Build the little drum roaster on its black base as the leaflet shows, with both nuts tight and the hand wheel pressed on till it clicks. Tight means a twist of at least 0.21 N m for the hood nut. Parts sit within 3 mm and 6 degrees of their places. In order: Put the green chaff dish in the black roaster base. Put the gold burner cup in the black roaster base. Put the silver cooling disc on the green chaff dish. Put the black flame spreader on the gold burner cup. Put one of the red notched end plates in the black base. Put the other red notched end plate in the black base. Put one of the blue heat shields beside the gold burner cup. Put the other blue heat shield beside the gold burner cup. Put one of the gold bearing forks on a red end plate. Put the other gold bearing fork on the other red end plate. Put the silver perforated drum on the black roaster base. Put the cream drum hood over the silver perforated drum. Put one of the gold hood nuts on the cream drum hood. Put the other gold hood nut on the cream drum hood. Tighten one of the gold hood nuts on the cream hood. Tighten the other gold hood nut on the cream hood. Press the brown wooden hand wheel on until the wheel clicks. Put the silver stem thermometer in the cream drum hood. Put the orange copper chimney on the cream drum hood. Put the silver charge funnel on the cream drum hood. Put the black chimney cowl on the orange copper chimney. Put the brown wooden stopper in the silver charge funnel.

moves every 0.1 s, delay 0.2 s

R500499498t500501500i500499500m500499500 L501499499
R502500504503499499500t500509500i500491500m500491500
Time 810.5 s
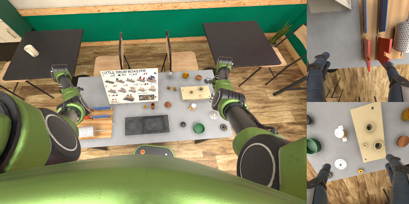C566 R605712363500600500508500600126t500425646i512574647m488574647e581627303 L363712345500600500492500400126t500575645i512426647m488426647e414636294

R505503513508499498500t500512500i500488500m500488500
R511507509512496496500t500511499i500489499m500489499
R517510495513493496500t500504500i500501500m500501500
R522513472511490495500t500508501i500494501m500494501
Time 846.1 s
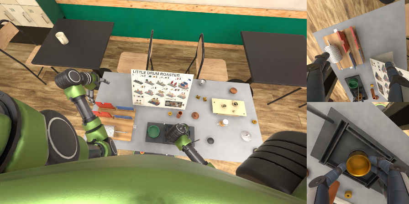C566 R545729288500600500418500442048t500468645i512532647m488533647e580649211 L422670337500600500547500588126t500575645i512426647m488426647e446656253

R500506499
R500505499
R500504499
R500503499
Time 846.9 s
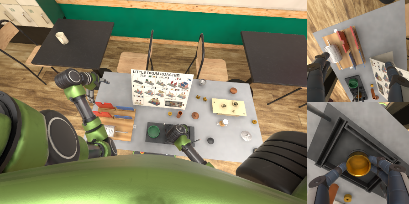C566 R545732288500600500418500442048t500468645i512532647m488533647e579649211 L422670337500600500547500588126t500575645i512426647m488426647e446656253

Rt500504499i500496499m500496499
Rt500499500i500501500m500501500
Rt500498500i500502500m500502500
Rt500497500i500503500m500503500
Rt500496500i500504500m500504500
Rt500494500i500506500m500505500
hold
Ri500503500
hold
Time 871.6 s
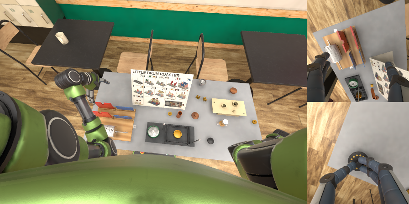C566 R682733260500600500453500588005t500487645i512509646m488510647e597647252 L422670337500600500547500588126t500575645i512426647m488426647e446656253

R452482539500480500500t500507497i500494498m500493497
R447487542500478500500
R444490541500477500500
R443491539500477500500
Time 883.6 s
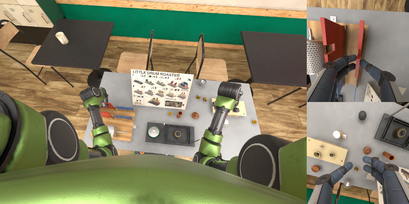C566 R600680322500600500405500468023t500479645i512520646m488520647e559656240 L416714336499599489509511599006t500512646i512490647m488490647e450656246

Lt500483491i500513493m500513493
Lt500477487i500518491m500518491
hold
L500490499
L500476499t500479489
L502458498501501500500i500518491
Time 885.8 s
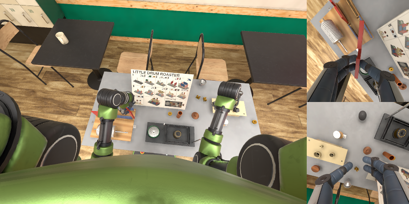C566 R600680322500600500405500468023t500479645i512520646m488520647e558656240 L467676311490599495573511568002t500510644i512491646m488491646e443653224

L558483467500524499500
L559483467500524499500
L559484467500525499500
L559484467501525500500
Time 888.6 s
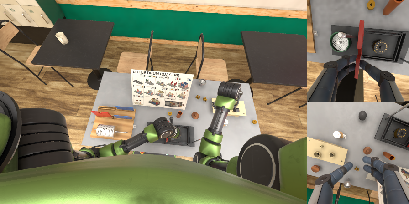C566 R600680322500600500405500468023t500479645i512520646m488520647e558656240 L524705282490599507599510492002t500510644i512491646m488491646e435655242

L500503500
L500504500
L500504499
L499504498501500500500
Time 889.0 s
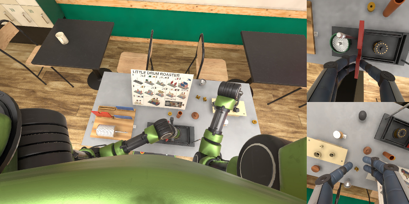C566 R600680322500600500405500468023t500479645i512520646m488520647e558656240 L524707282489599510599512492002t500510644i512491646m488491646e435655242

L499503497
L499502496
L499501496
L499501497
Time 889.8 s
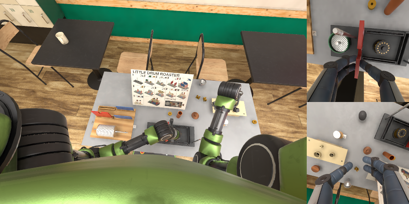C566 R600680322500600500405500468023t500479645i512520646m488520647e558656240 L524709281489599510599512492002t500510644i512491646m488491646e434655242

L500504503498500501500
L500504502498500501500
L500504502
L500504501
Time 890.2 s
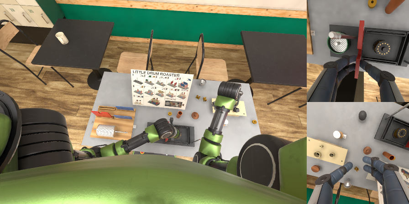C566 R600680322500600500405500468023t500479645i512520646m488520647e558656240 L524710282488599507599512492002t500510644i512491646m488491646e435655242

L499503500
L499502499
hold
hold
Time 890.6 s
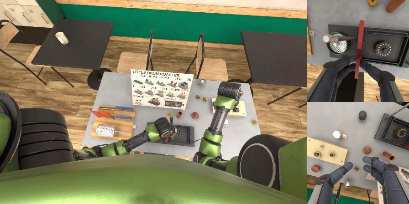C566 R600680322500600500405500468023t500479645i512520646m488520647e558656240 L524712283488599505599512492002t500510644i512491646m488491646e436655243

Lt500485493i500515493m500513494
Lt500495498i500505498m500505498
Lt500501500i500499500m500499500
Lt500502500i500498500m500498500
Lt500503500i500497500m500497500
Lt500504500i500496500m500496500
Lt500507500i500493500m500493500
L500500499
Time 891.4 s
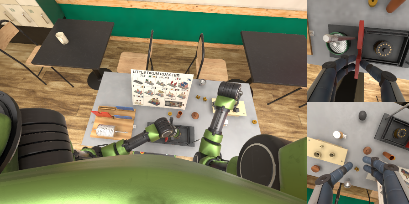C566 R600680322500600500405500468023t500479645i512520646m488520647e558656240 L524712283488599506599512492008t500514645i512488646m488488646e436655242

Lt500503501
Lt500501501i500498500
R501500497500501500500 L499497499
R510503489500504500500 L499484499m500499500
R520507479500509500500 L498468500
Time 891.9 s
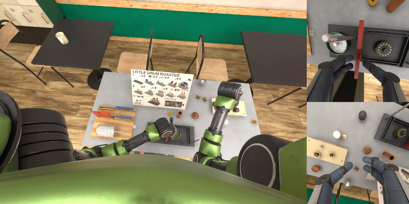C566 R600680322500600500405500468023t500479645i512520646m488520647e558656240 L524712283488599506599512492021t500520645i512482646m488482646e436655243

R532511467500513500500 L491454505499497500500
R540513459500517499500 L482449511499493500500
R544515454500519499500 L466459521499486500500
R546515452500520499500 L453473529500480500500
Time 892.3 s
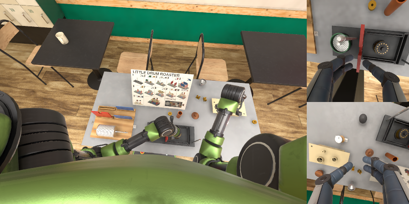C566 R606682317499600500403499476023t500479645i512520646m488520647e557656237 L524704283488599505599512493021t500520646i512481647m488481646e436655242

R546516451500521499500 L443484533500477500500
R546516450499521499500 L439489534500475500500
R546516451499521499500 L437491533500475500500
R547516451499520499500 L436492532500474501500
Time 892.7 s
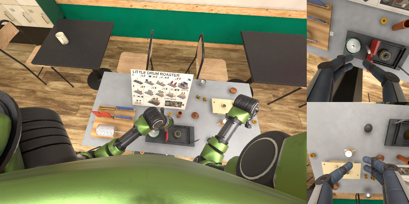C566 R621688302499600501400499498023t500479645i512520646m488520647e554656235 L510693292488599502599511511021t500520646i512481646m488481646e433654237

R548516451500520499500 L435493530500475501500
R548516451500520499500 L434493529500475501500
R547516451499521499500 L433493527500475500500
R545514454499520499500 L432492525500474500500
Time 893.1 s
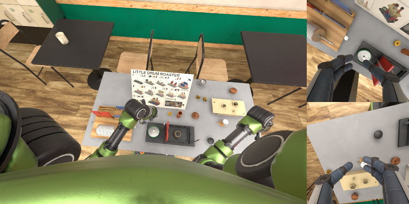C566 R639694285499600500403499524023t500479645i512520646m488520647e555656238 L487690303489599497590511542021t500520646i512481647m488481646e436652224

R537512461499516499500 L431493523500474501500
R528509470499512499500 L431492521500474501500
R517505482499508499500 L430493519500475501500
L429493517500475501500
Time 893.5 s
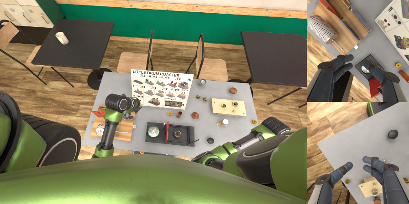C566 R651698272499600500409499542023t500479645i512520646m488520647e560656241 L468688311491599494577511563021t500520646i512481646m488481646e443652221

L428493516500475500500
L428493514500474500500
L427496512500474500500
L427500510500474501500
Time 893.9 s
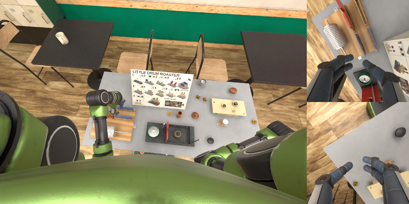C566 R656700268500600500412500548023t500479645i512520646m488520647e562656242 L445685316494599491556511582021t500520646i512481646m488481646e452653225

L429510507500475501500
L432521505500477501500
L442537503500480501500
L455549502500485501500
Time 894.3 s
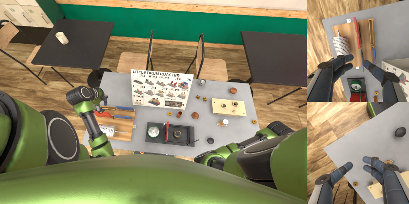C566 R656700267500600499412500548023t500479645i512520646m488520647e562656241 L422685320498599490529510595021t500520646i512481646m488481646e455655235

L472550500500490501500
L485543499
L494527499
L498514499
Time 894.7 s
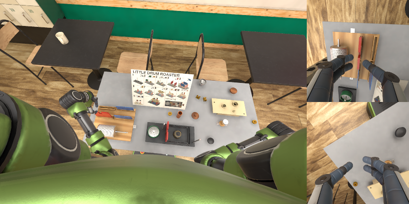C566 R656700267500600499412501548023t500479645i512520646m488520647e563656241 L406698320500599489511511599021t500520646i512481646m488481646e454656240

hold
hold
hold
hold
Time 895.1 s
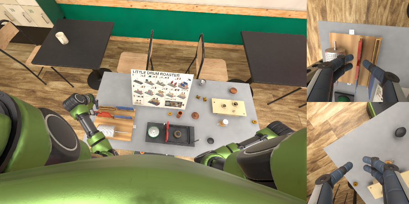C566 R656700268500600499412501548023t500479645i512520646m488520647e562656241 L405705320499599489509511599021t500520646i512481646m488481646e455656240

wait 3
L500506499
L500513499
L500522499
L499528499
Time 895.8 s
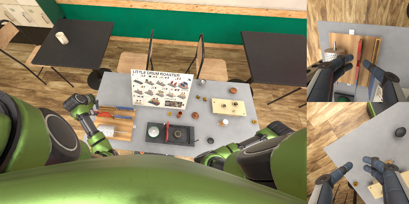C566 R656700268500600499412501548023t500479645i512520646m488520647e562656241 L405706320499599489509511599021t500520646i512481647m488481646e455655240

L499529499
L499527499
L500520499
L500514499
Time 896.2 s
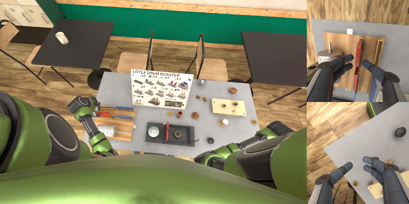C566 R656700268500600499412501548023t500479645i512520646m488520647e562656241 L405715320499599489509511599021t500520646i512481646m488481646e455655240

L500508499
hold
hold
hold
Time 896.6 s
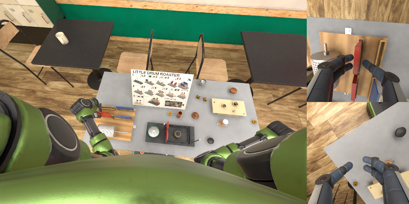C566 R656700268500600499412501548023t500479645i512520646m488520647e562656241 L405720320499599489509511599021t500520646i512481646m488481646e455655240

hold
Lt500495500i500505500m500504500
hold
Lt500495500i500505500m500504500
Lt500495500i500505500m500504500
Lt500495500i500505500m500504500
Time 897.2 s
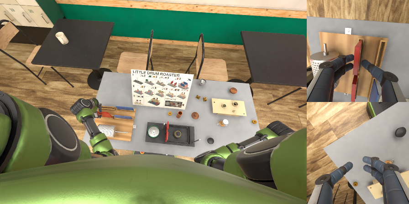C566 R656700268500600499412501548023t500479645i512520646m488520647e562656241 L405720320499599489509511599015t500516646i512484647m488484646e455655240

Lt500495500i500505500m500504500
Li500501500m500504500
Lt500500499m500504500
Lt500494498i500505498m500503499
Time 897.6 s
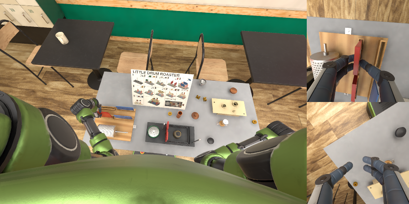C566 R656700268500600499412501548023t500479645i512520646m488520647e562656241 L405720320499599489509511599006t500511646i512489647m488488646e455655240

Lt500485493i500513495m500509496
Lt500477488i500518492m500515493
Lt500476486i500520490m500517491
L500490499t500477487
L500475499m500517492
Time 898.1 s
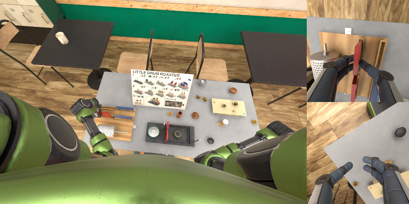C566 R656700267500600499412501548023t500479645i512520646m488520647e562656241 L405720320499599489509511599003t500509645i512490647m488489646e455655240

L503456501500501500500t500478488
L510442502500503500500
L521437505500506500500
L535441508500510500500
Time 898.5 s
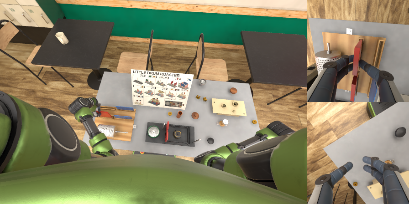C566 R656700267500600499412501548023t500479645i512520646m488520647e563656241 L405714320499599489509511599002t500509645i512490646m488489646e455655239

L549452511500513500500
L559463513500516500500
L566474512500517500500
L570483511500519499500
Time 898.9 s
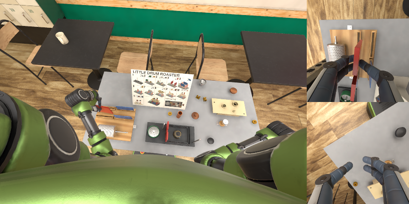C566 R656700268500600499412501548023t500479645i512520646m488520647e563656241 L415695323497599490518511598002t500509645i512490646m488489646e454655238

L573489509500519499500
L574493507500520499500
L574494505501520499500
L574494502501520499500
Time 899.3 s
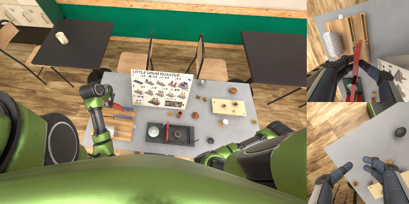C566 R656700267500600499412501548023t500479645i512520646m488520647e562656241 L437688328494599490538511592002t500509645i512490646m488489646e451655236

L574494499501519499500
L574495496500519500500m500518491
L574495492500519500500
L574495490500520499500
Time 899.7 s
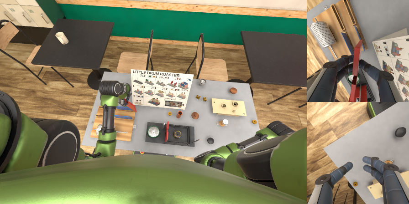C566 R656700267500600499412501548023t500479645i512520646m488520647e562656241 L461686329492599493557511581002t500509645i512490646m488489646e447655238

L574494487501520499500
L573495484501520499500
L572495480501520499500
L571495478500520499500
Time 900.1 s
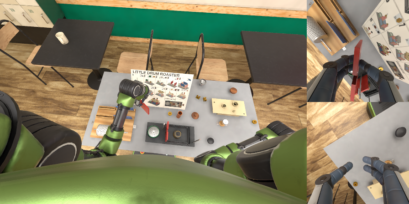C566 R656700267500600499412501548023t500479645i512520646m488520647e562656241 L485685327490599495573511567002t500509645i512490646m488490646e446656243

L571495475500520499500
L570494472500520499500
L569494469500519499500
L567495467500519499500
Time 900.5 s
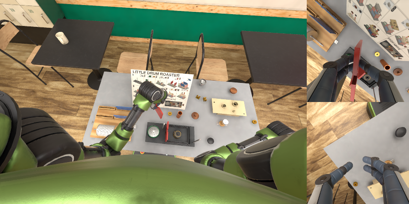C566 R656700267500600499412501548023t500479645i512520646m488520647e562656241 L508683321488599498587511549002t500509645i512490646m488490646e450656250

L566496465500520499500
L564498462500520499500
L563503460500520499500
L561509458501519499500
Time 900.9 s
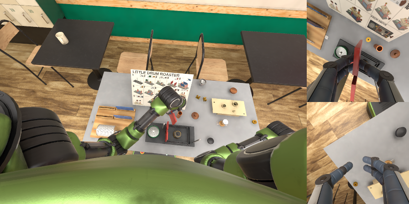C566 R656700267500600499412501548023t500479645i512520646m488520647e562656241 L531682312488599501595511529002t500509645i512490646m488490646e457655256

L557519459501518499500
L551531460500517499500
L542543466500515499500
L532554473500511499500
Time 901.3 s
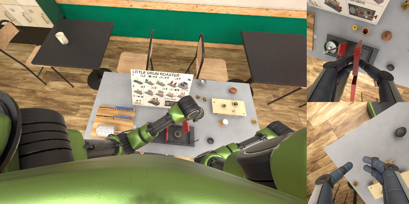C566 R656700267500600499412501548023t500479645i512520646m488520647e562656241 L551685299489599505599511508002t500509645i512490646m488489646e467654258

L520556481500507499500
L510551489500504499500
L504537494
hold
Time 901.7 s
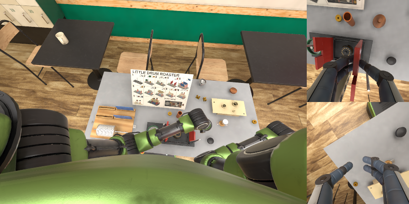C566 R656700267500600499412501548023t500479645i512520646m488520647e562656241 L563701290489599506599511494002t500509645i512490646m488489646e471653257

L500508499t500479489m500519490
hold
hold
hold
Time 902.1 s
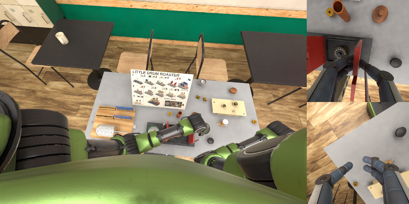C566 R656700267500600499412501548023t500479645i512520646m488520647e562656241 L565710289490599507599511492002t500509645i512490646m488490646e472653257

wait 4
L499499499499500500500
L499501499499500501500
L499503499
L499505499499499501500
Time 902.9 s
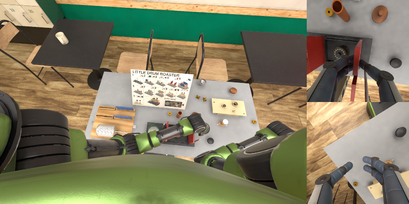C566 R656700267500600499412500548023t500479645i512520646m488520647e562656241 L565710289490599506599510492002t500509645i512490646m488490646e471653257

L499505499
L499504499
L499503498
L499503497
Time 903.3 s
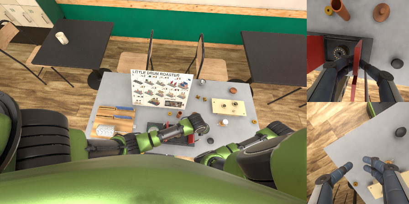C566 R656700267500600499412500548023t500479645i512520646m488520647e562656241 L565712289489599505599512493002t500509645i512490646m488490646e472652257

L499502497
L499501496
L499501497499500500500
L499501498498500500500
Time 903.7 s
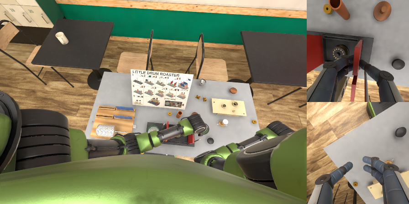C566 R656700267500600499412501548023t500479645i512520646m488520647e562656241 L565714288489599505599512493002t500509645i512490646m488490646e472652257

L499502500
L499503502497500500500
L499504502497500500500
L499505502497500500500
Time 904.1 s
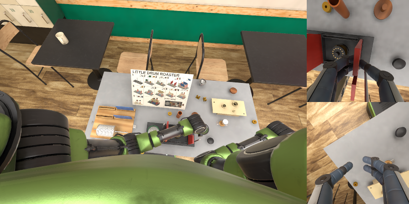C566 R656700267500600499412500548023t500479645i512520646m488520647e562656241 L565715288489599504599512493002t500509645i512490646m488490646e472652257

L499505502
L499504501498500500500
L499504501
hold
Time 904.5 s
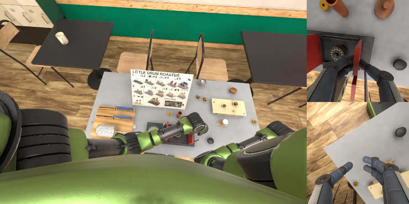C566 R656700267500600499412500548023t500479645i512520646m488520647e562656241 L565717289489599501599511492002t500509645i512490646m488490646e473652258

L500501500
hold
hold
L499500499
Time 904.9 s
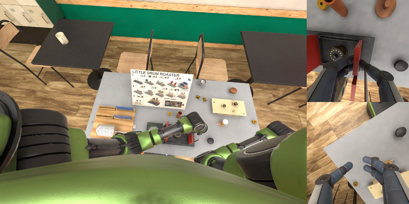C566 R656700267500600499412501548023t500479645i512520646m488520647e562656241 L565718289488599499599511492002t500509645i512490646m488490646e474652259

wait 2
Rm500499500 Lt500488495i500511496m500511495
Rt500503499i500497499m500496499 Lt500499500i500501500m500501500
Rt500499500i500499500m500499500 Lt500501500i500499500m500499500
Rt500502499i500498499m500498499 Lt500502500i500498500m500498500
Rt500505499i500496499m500496499 Lt500503499i500497499m500497499
Rt500508498i500494498m500494498 Lt500504500i500497500m500496500
Ri500495499 Lt500503500i500497500m500497500
